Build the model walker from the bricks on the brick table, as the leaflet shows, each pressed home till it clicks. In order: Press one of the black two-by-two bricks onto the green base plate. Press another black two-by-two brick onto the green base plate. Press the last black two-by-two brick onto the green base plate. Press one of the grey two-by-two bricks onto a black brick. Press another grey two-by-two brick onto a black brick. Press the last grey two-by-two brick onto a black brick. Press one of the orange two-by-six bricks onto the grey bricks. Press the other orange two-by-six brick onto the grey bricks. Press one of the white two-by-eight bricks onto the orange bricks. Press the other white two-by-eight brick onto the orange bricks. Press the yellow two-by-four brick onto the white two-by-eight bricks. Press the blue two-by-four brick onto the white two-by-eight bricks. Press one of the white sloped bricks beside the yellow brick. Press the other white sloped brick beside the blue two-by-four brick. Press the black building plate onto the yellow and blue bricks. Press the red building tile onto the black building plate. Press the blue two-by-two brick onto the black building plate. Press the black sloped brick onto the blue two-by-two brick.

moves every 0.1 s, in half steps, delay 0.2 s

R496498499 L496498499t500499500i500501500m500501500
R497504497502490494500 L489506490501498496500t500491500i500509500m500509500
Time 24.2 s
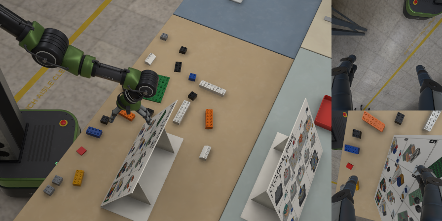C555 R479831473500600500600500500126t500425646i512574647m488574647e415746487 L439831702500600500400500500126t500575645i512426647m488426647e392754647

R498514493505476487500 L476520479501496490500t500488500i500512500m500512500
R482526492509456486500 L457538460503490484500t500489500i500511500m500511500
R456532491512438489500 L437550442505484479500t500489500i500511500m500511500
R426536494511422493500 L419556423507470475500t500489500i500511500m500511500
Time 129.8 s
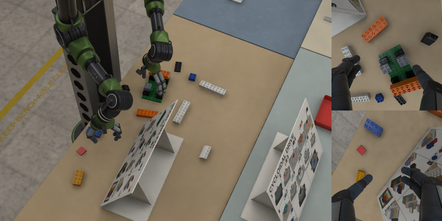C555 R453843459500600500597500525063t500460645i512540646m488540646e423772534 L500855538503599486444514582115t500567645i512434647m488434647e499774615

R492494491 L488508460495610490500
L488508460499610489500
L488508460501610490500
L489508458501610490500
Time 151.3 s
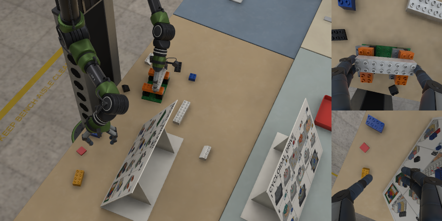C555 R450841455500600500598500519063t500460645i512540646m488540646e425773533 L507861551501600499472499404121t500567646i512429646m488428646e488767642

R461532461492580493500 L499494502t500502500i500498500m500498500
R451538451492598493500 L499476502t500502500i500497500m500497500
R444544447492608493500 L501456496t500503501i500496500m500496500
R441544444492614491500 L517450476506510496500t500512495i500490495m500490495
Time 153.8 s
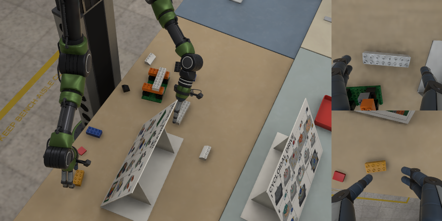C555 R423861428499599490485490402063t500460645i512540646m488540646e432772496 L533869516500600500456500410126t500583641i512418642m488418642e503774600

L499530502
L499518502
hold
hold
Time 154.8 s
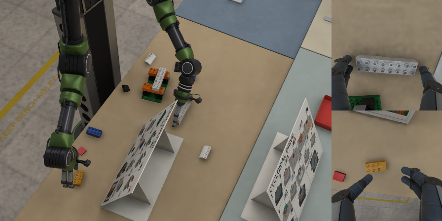C555 R423861428499599490485490402063t500460645i512540646m488540646e432772496 L533877516500600500457500410126t500579643i512421644m488420644e505774596

Lm500503501
L501496503t500485505i500510504m500510504
L501478503t500470506i500522506m500522506
L498456506t500459505i500533506m500533506
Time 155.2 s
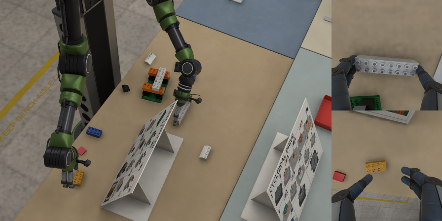C555 R423861428499599490485490402063t500460645i512540646m488540646e432772496 L533877516500600500457500410125t500571644i512429645m488428646e505774596

L483434519500496500500
L465424539500494500500t500460503i500534505m500534505
L442420565503490499500t500460502
L425418582501486498500
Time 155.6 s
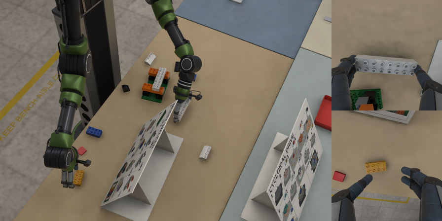C555 R423861428499599490485490402063t500460645i512540646m488540646e432772496 L532870517500600500457500410122t500568646i512429646m488429647e503774600

L414420595501484498500
L410426600499484497500
L411440605498486499500
L410454607497488501500
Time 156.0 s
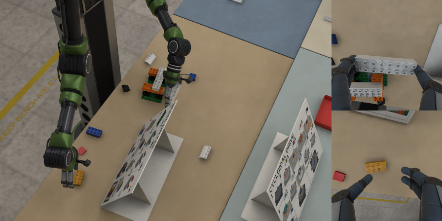C555 R423861428499599490485490402063t500460645i512540646m488540646e432772496 L520857530502600500464501407122t500568646i512429646m488429646e494774619

L417468600499490504500
L424480590
L444500572499496504500
L459520551
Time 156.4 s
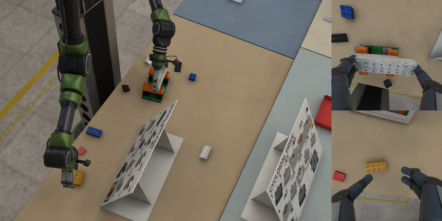C555 R423861428499599490485490402063t500460645i512540646m488540646e432772496 L506850546502600499471500404122t500568646i512429646m488429646e491768641

L477530530
L489530513
L496520505
L499510502
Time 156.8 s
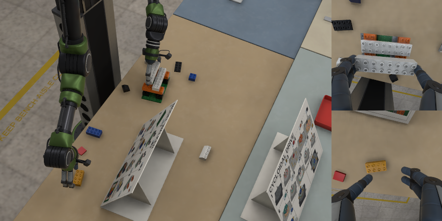C555 R423861428499599490485489402063t500460645i512540646m488540646e432772496 L499852554500600499472499404122t500568646i512429646m488429646e494764650

hold
hold
L499508502
L499518502503500499500
L500526500
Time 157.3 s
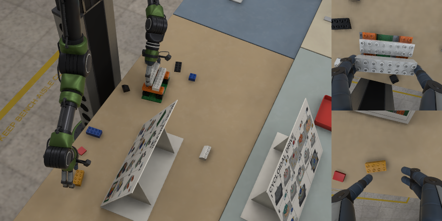C555 R423861428499599490485490402063t500460645i512540646m488540646e432772496 L499854554500600499472499404122t500568646i512429646m488429646e494764650

L502528501
L503524499
L502520501
L499514502
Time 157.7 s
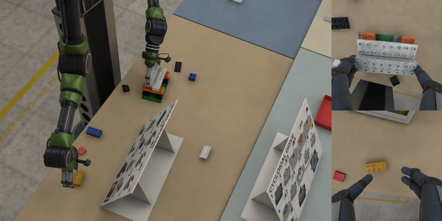C555 R423861428499599490485490402063t500460645i512540646m488540646e432772496 L499857554501600500472500404122t500568646i512429646m488429646e495765648

L499512502
L499512502
L499516502
L499520502
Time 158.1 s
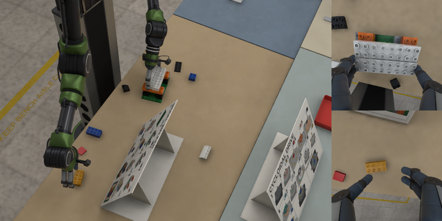C555 R423861428499599490485490402063t500460645i512540646m488540646e432772496 L499860554501600500472500404122t500568646i512429646m488429646e495765647

L501524503
L501526503
L501526504
L501526504
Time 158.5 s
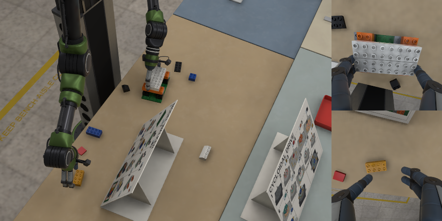C555 R423861428499599490485489402063t500460645i512540646m488540646e432772496 L499861554501600500472500404122t500567646i512428646m488428646e495765647

L501524504
L501512504
L500502506
L501500504
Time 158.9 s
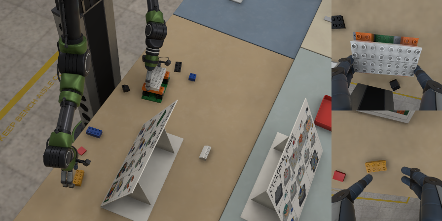C555 R423861428499599490485489402063t500460645i512540646m488540646e432772496 L499862554501600500472500404122t500566646i512427645m488427645e495766646

hold
L501502504
hold
hold
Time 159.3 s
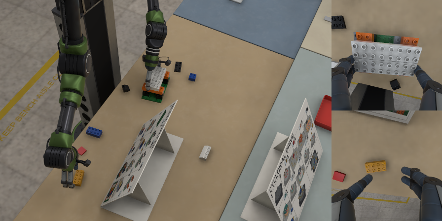C555 R423861428499599490485490402063t500460645i512540646m488540646e432772496 L499861554501600500472501404122t500566646i512427646m488427646e495766647

hold
R505502516504500499500t500491500i500508500m500508500 L499500502t500480503i500517504m500517504
R509506529511500498500t500489500i500510500m500510500 Lt500500501i500500501m500500501
R511514536516500497500i500509500 L499498502t500501500i500499500m500499500
R508520532518500498500t500496500 L499494502t500502500i500498500m500498500
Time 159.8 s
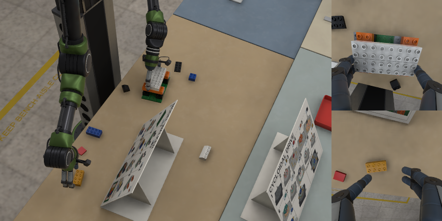C555 R423861429499600491485491402071t500455645i512543647m488543646e432772496 L499861554501600500472501404123t500567645i512427645m488427646e495766647

R505522521m500502500 L499476502t500502500i500497499m500497499
R502520511 L503456503t500510498i500493497m500493497
R501514504 L528444510501494503500t500510498i500495498m500495498
L559444520503490503500t500507499i500499500m500499500
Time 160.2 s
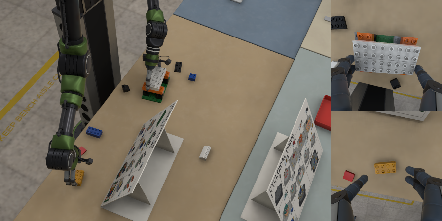C555 R425864434500600499485499401083t500449645i512549647m488549646e432772495 L499859554501600500472500404126t500571645i512423645m488423645e495765647

L587458530508492503500i500502501m500502501
L602472535511498499500
L605486538511504498500t500499500
L600494536511510498500
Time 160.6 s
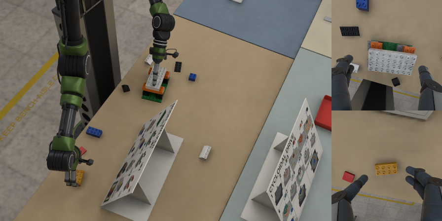C555 R425866434500600500485500401083t500449645i512550647m488549646e432772494 L509851557499600502476502403126t500580644i512421644m488421644e485764648

L586500534510512497500
L570502530509512499500
L553502525506510500500
L536502519
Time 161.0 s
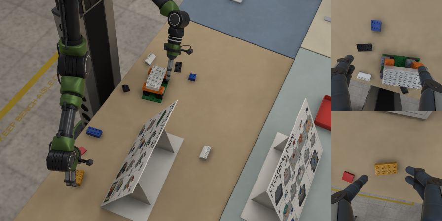C555 R425866434500600500485500401083t500449645i512550647m488549646e432772494 L524850563500600508471507405126t500579644i512422644m488421644e473766636

L519500511
L508500507
hold
hold
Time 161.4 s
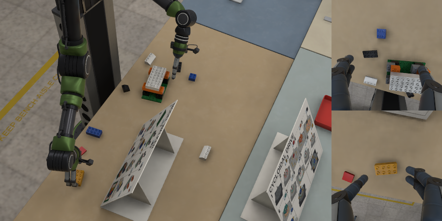C555 R425866434500600500485500401083t500449645i512550647m488549646e432772494 L530850565500600510468509406126t500579644i512422644m488421644e472768629

hold
R501516503
R501534504501500498500
R501548504
R501550504
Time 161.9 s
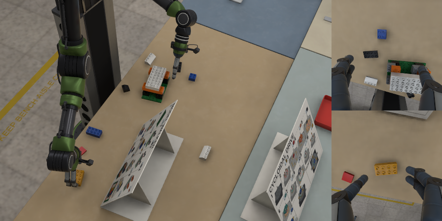C555 R425867434500600500485500401083t500449645i512550647m488549646e432772494 L530850565500600510468510406126t500579644i512422644m488421644e472768629

R499542502500500500500
R501532503
hold
hold
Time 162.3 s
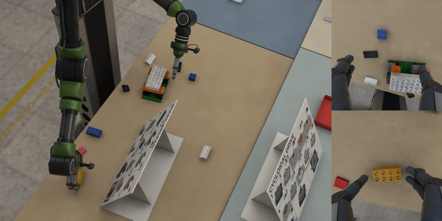C555 R425875434501600500485500401083t500449645i512550647m488549646e431770488 L530850565500600510468510406126t500579644i512422644m488421644e472768629

R499500502
hold
hold
R499500502t500505500i500496500m500495500 L518502510502504501500
R499502502t500513500i500488500m500488500 L538504517502508501500
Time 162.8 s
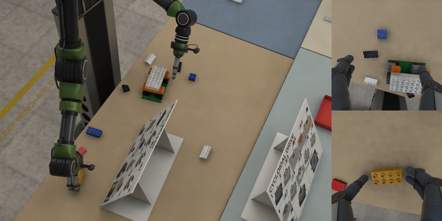C555 R425876435500600500485500401083t500449645i512550647m488549646e431769486 L530850565500600510468510406126t500579644i512422644m488421644e472768629

Rt500513500i500488500m500488500 L566508529501516503500
Rt500512500i500488500m500488500 L582510539497520503500
Rt500512500i500488500m500488500 L592512546494522504500
R500494500t500506500i500496500m500496500 L591510548490520503500
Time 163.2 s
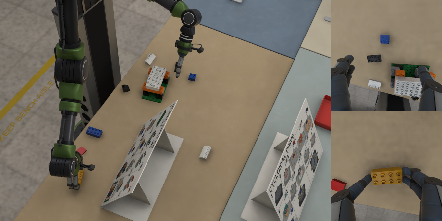C555 R425877435501600500485500401062t500461645i512539647m488539646e430769485 L536851568500599510463510408126t500579644i512422644m488421644e473769625

R499476502t500520496i500487498m500486498 L582508543489518501500
R502454505500496500500t500532489i500477494m500476494 L568506536487514500500
R517444523501470504500t500535487i500473493m500473493 L552504528490512499500
R538446545499440510500t500535487i500470492m500470492 L535502522492508499500
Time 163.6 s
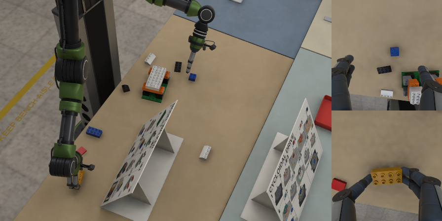C555 R425875434500600500485500401058t500463645i512538647m488538647e431769486 L551853575499600505453504412126t500579644i512422644m488421644e479772613

R557458568497412514500t500534488 L520500515
R570466585497396514500t500533489
R579472597499388510500
R582474606502384507500
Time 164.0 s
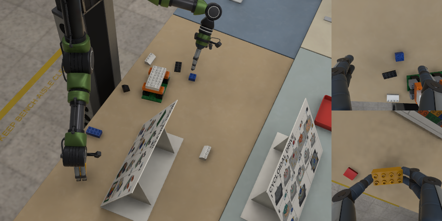C555 R431867441495600499518499402057t500465644i512538647m488538647e434773499 L557853578500600500449500414126t500579644i512422644m488421644e484773609

R582476611507382504500
R581478615512382502500
R579478614515384499500
R579480614518386496500
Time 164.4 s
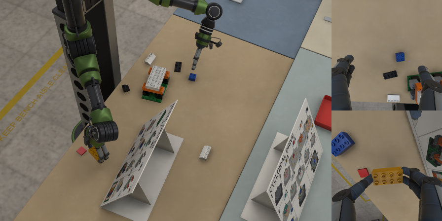C555 R444863458493600496574503432057t500465644i512538647m488538647e433775520 L557853578500600500449500414126t500579644i512422644m488421644e485773609

R576480611519386494500
R574480610522386493500
R572480610522386491500
R573480608523386489500
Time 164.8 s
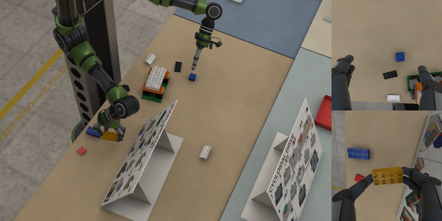C555 R457859476494600501599506491057t500465644i512538647m488538647e423773530 L557853578500600500449500414126t500579644i512422644m488421644e485773609

R571480607524386487500
R569480606524386487500
R569480606524386487500
R568480608522384486500
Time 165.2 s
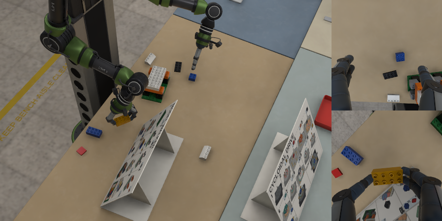C555 R469856493495599510585498553057t500465644i512538647m488538647e412771527 L557853578500600500449500414126t500579644i512422644m488421644e485773609

R568480610519384488500
R567480612517384487500
R567478612515386486500
R567478614512386485500
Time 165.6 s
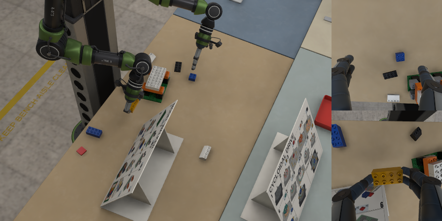C555 R480853511492598517536487593057t500465644i512538647m488538647e408771518 L557853578500600500449500414126t500579644i512422644m488421644e485773609

R566478616508386482500
R565480618507384481500
R564482621503384480500
R561484618498386480500
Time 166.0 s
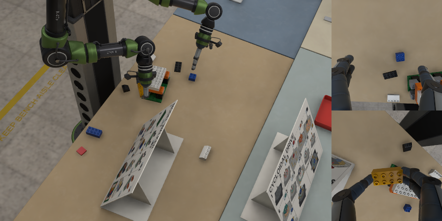C555 R490849529488598516472481594057t500465644i512538647m488538647e412772510 L557853578500600500449500414126t500579644i512422644m488421644e485773609

R556482613495394479500
R548484599490404480500
R540494581490420480500
R527510562491438484500
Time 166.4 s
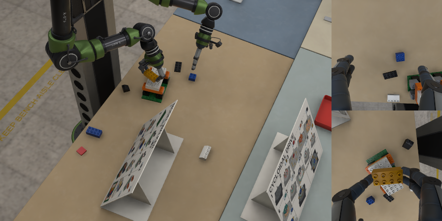C555 R500847547491599507420489559057t500465644i512538647m488538647e419773508 L557853578500600500449500414126t500579644i512422644m488421644e485773609

R516524539495462490500
R508530520
hold
R499512502503498499500
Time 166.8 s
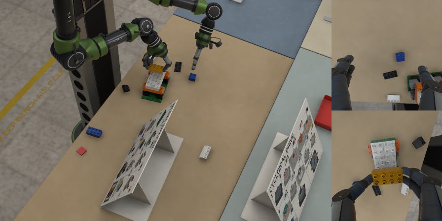C555 R505848557498600500405498530057t500465644i512538647m488538647e424774508 L557853578500600500449500414126t500579644i512422644m488421644e485773609

hold
R498502499
hold
hold
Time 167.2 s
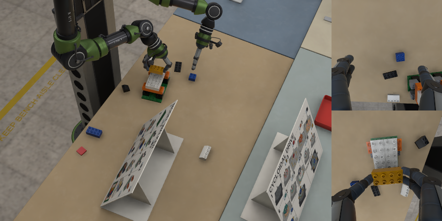C555 R505851557498600500404498528057t500465644i512538647m488538647e424774509 L557853578500600500449500414126t500579644i512422644m488421644e485773609

hold
hold
L498500499
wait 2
R499506502 L498500499
R501514503497500501500
R501518503
R502518501
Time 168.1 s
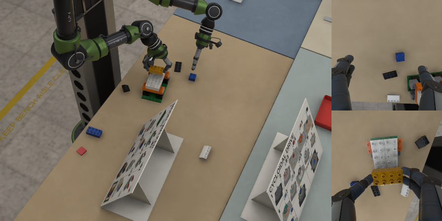C555 R505851557499600500404498528057t500465644i512538647m488538647e424774509 L557853578500600500449500414126t500579644i512422644m488421644e485773609

R500516500
R500514500
R498512499
R498512499
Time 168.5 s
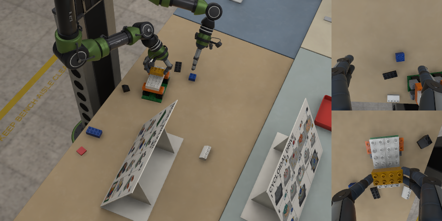C555 R505854557498600499404498528057t500465644i512538647m488538647e426774510 L557854578500600500449500414126t500579644i512422644m488421644e485773609

R498512499
R498514499
R498518499
R498522499
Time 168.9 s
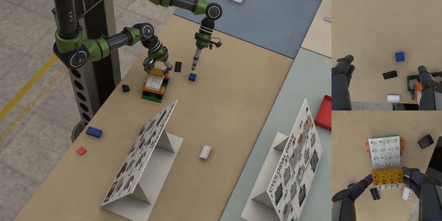C555 R505855557498600500404498528057t500465644i512539647m488538647e426774510 L557853578500600500449500414126t500579644i512422644m488421644e485773609

R498526499
R498526499
hold
hold
